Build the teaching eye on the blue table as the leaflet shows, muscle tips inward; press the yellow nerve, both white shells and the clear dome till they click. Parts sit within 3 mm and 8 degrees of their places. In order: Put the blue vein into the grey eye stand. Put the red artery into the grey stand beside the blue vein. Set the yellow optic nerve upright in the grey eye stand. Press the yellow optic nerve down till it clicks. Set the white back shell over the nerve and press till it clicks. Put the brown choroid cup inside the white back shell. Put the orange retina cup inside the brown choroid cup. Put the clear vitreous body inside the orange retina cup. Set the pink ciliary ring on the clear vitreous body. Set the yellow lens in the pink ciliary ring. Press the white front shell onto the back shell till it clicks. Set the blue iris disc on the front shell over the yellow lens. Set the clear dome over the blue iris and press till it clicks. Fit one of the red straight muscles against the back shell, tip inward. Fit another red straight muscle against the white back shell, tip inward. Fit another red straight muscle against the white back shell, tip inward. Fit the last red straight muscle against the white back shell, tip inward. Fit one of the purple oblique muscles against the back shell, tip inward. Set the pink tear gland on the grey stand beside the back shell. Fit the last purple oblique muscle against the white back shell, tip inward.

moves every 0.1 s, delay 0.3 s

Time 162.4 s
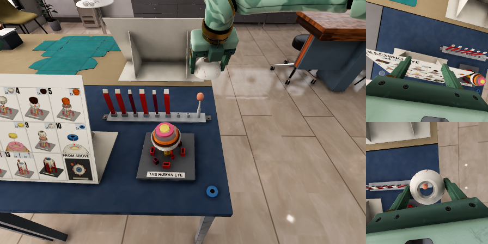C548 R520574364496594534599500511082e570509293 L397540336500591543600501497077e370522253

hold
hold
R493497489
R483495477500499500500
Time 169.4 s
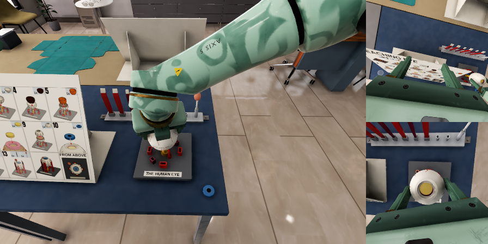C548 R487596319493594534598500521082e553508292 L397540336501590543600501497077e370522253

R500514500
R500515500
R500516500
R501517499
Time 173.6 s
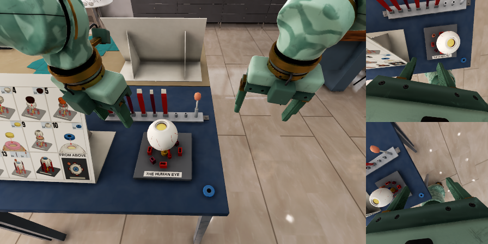C548 R548571314503599515596501470093e604495271 L469571310506598518593501463052e393513281

R553497495495513502500e532526476 L545527483495508502500
R552499495495512501500e527525477 L545528483496508502500
R550501495496510501500e522523478 L544529484496508502500
R540504496497507501500e517521483 L543531485496507501500
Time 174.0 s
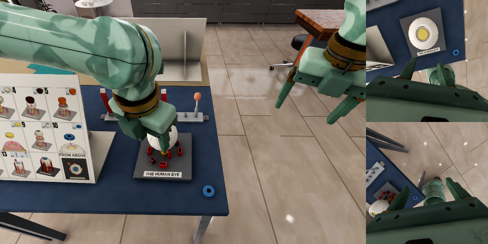C548 R570569312501600505587502451093e620505261 L489582302504600509587501451052e413514293

R527506498 L542533485497506501500
R515507498 L538535486498505501500
R508505499 L532537489498504501500
R503502500 L523534493
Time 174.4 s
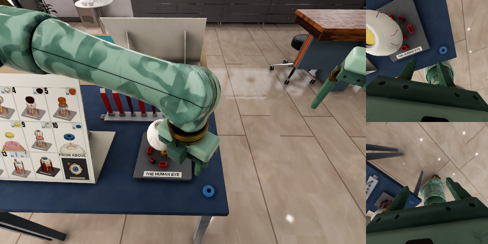C548 R589570311499600500581501441093e630515251 L507596295501600502581501442052e434522301

L511526497500501499500
L503517499
L500509500
L500504500
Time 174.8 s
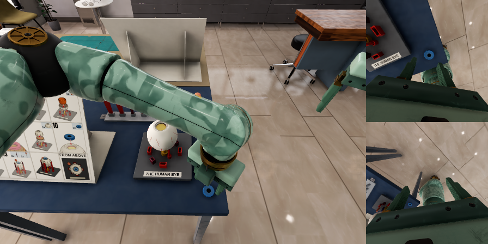C548 R592572310499600500581501441093e632518250 L520611291499600500578501438052e451533302

hold
hold
hold
L500500500
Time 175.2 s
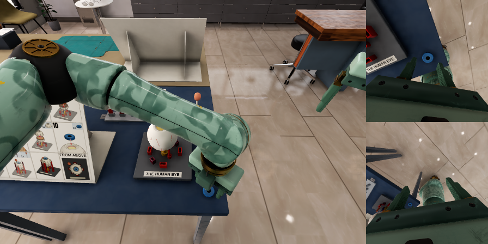C548 R592571311499600500580501441093e632517250 L520614291500600500578500438052e452537303

L500501500
L501508501
L503516501
L503516500
L501512500
L499507500
L499504500
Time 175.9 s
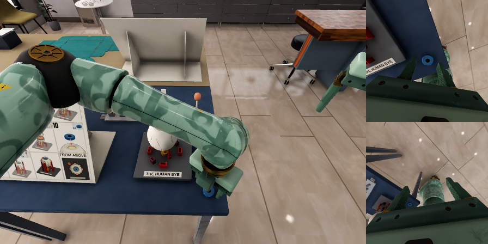C548 R592571311499600500580501441093e632517250 L521618291500600500578500438052e453539303

hold
hold
hold
L500499499500500500474
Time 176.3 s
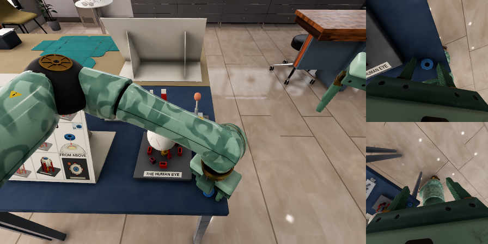C548 R592571311499600500580501441093e632517250 L521622291500600500578500438052e454542303

hold
hold
hold
hold
hold
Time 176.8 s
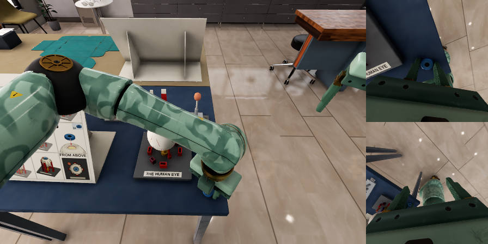C548 R592571311499600500580501441093e632517250 L521622291500600500578500438030e454542302

L500495500
L500485500
L499474501
L497464502
L493457506500499500500
L488454510500498500500e481472499
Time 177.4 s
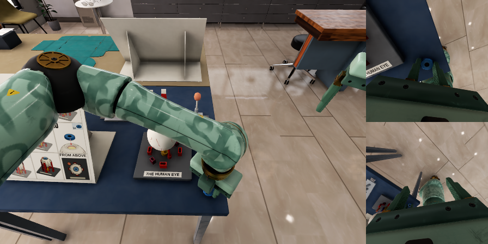C548 R592572310499600500580501441093e632517250 L521619291500600500578500438030e454540302

L483455515499498500500
L478457519499498500500
L474462523500497501500
L470466526
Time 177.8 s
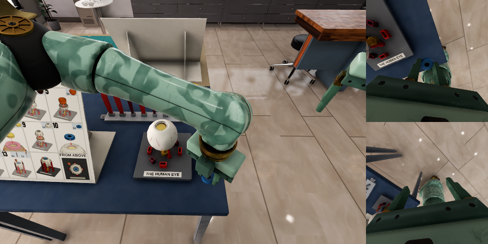C548 R592571310499600500580501441093e632518250 L518602294501600500579500439030e448528302

L467472528500498501500
L465477531500498500500
L465485531500498500500
L465495530500498501500
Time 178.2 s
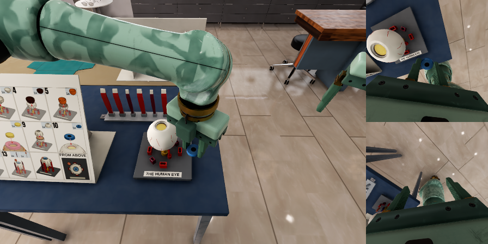C548 R592571310499600500581501441093e632517250 L508585303500600500581500441030e436518300

L473504522
L485511512
L495512504
L499508501
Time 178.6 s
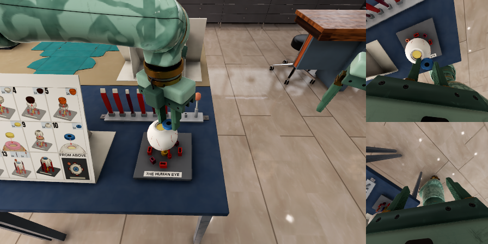C548 R592571310499600500580501441093e632517250 L493578317501600500583499444030e423517298

L500504500
hold
L500500499
hold
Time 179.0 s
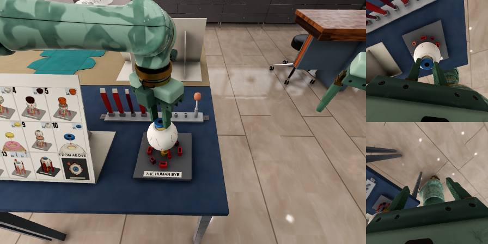C548 R592571310499600500580501441093e632517250 L489583320500600500583500444030e420520298

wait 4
L501501500
L501503500
L500505499
L500505499
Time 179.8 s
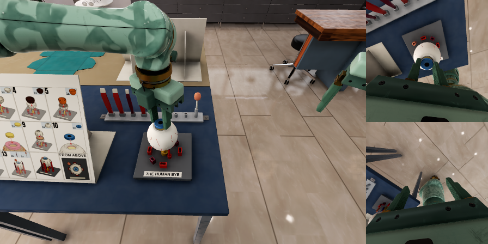C548 R592571310499600500580501441093e632517250 L489583320500600500583500444030e420521298

L500505499
L500504500
L499499499
hold
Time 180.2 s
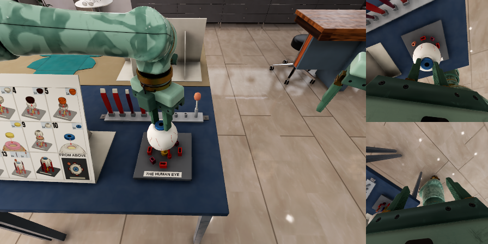C548 R592571310499600500581501441093e632517250 L489585320500600500583500444030e420522298

L500500500
hold
hold
hold
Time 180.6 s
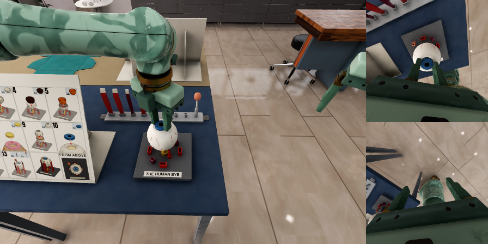C548 R592571310499600500580501441093e632517250 L489585320500600500583500444030e420522298

L500499500500500500531
hold
L500500499
hold
L498497496
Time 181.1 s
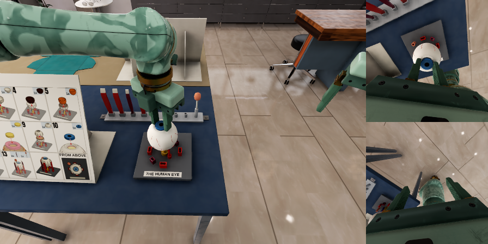C548 R592571310499600500580501441093e632517250 L489585320500600500583500444039e420522298

L496492491
L488491484
L474495477
L460500475
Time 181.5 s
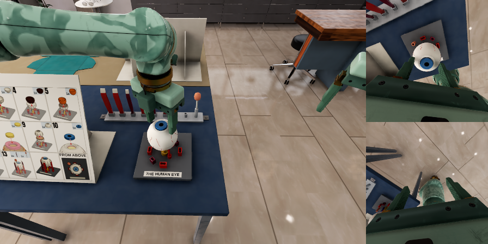C548 R592571310499600500580501441093e632517250 L489585320500600500583500444061e420522298

L452503477
L448505480
L447505483500501500500
L447506485
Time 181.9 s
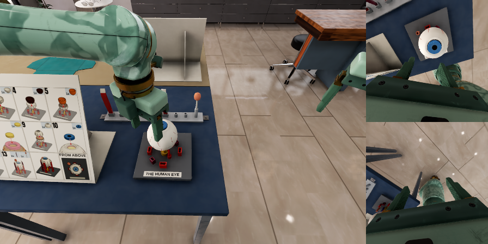C548 R592571310499600500580501441093e632517250 L479583311500600500583500444061e409519293

L446507486499501501500
L445507488499501501500
L445507489
L446507489
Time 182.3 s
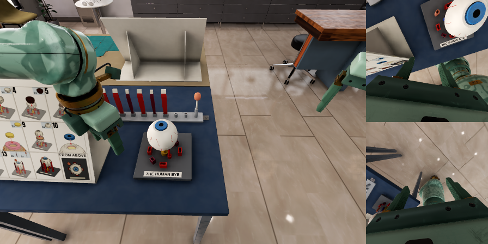C548 R592571310499600500580501441093e632518250 L457585304501600501582500443061e388523280

L446508490499501501500
L445508490
L445508491500501501500
L444508492500501501500
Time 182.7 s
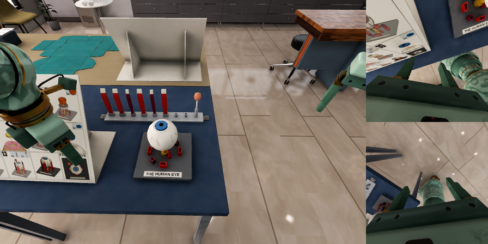C548 R592571310499600500580501441093e632518250 L434588300501600500582499443061e372531260

L444508493
L445508493500501501500
L445509494
L444509494499501501500
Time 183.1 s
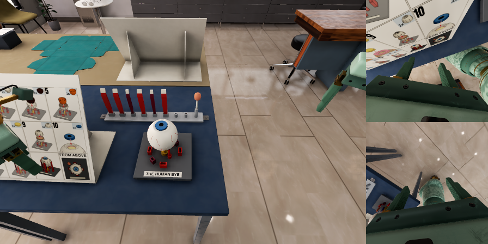C548 R592571310499600500580501441093e632517250 L411592296501600500581499441061e365538240

L444509495e501508478
L444509496500501501500e502508483
L444509496e502508488
L444509497500501501500
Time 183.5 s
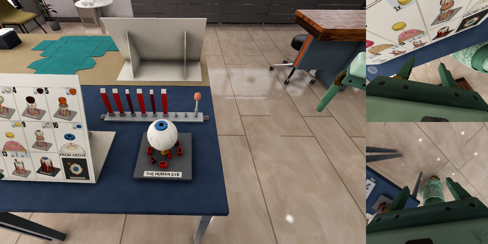C548 R592571310499600500580501441093e632517250 L388595294501600500580499440061e363542225

L444509498
L445510499
L445510500500501500500
L445510502
